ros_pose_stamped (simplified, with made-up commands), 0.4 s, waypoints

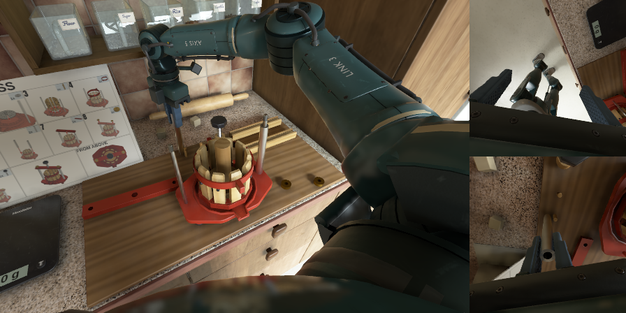R 605 -232 1045, 1 1 -100, -98 -19 -1, 18. L 282 281 1244, 0 0 -100, 65 -76 0, 110. Base. Head -38 45. Camera 94 -50 1410, 56 -44 -70, -61 -79 0
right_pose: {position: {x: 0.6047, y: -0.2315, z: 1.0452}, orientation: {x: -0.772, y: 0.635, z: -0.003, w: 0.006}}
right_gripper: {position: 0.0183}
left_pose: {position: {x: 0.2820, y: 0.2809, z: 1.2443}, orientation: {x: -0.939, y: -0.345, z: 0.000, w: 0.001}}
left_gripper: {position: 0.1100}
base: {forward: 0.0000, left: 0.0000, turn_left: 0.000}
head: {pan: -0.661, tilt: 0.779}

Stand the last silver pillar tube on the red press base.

right_pose: {position: {x: 0.5911, y: -0.2251, z: 1.1242}, orientation: {x: -0.772, y: 0.635, z: -0.003, w: 0.007}}
right_gripper: {position: 0.0003}
